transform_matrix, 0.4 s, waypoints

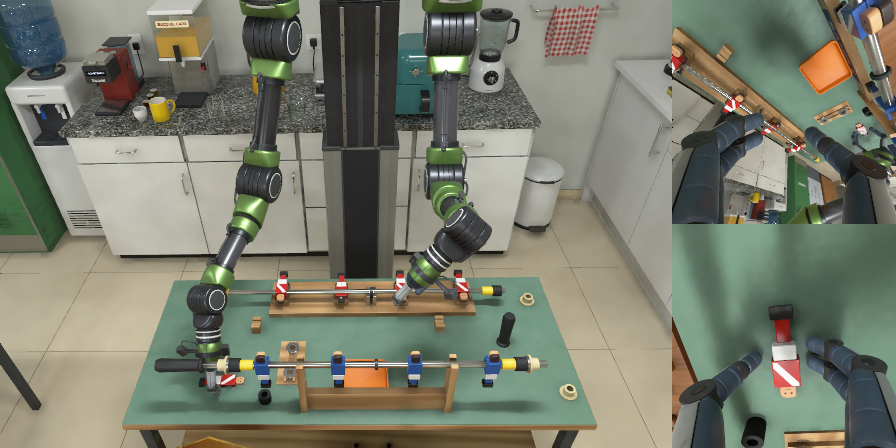R 608 -378 868, 0 0 -100, -100 -5 0, 48, tips 0 -33 145, 12 32 147, -12 32 147. L 552 101 1122, -29 -27 -92, 70 -71 -1, 45, tips 0 32 145, 12 -30 146, -12 -30 147. Base. Camera 1413 -15 2022, -78 -4 -62, -2 100 -3
right matrix: 0.046 -0.999 0.001 0.608 -0.999 -0.046 0.002 -0.378 -0.002 -0.001 -1.000 0.868; gripper: 0.048; thumb: 0.000 -0.033 0.145; index: 0.012 0.032 0.147; middle: -0.012 0.032 0.147
left matrix: 0.653 0.699 -0.292 0.552 0.644 -0.715 -0.273 0.101 -0.399 -0.010 -0.917 1.122; gripper: 0.045; thumb: 0.000 0.032 0.145; index: 0.012 -0.030 0.146; middle: -0.012 -0.030 0.147
base: 0.000 0.000 0.000

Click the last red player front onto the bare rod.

right matrix: 0.046 -0.999 0.002 0.608 -0.999 -0.046 0.001 -0.378 -0.001 -0.002 -1.000 0.868; gripper: 0.038; thumb: 0.000 -0.028 0.145; index: 0.012 0.027 0.147; middle: -0.012 0.027 0.147
left matrix: 0.653 0.699 -0.292 0.552 0.644 -0.715 -0.273 0.101 -0.399 -0.009 -0.917 1.122; middle: -0.012 -0.031 0.147
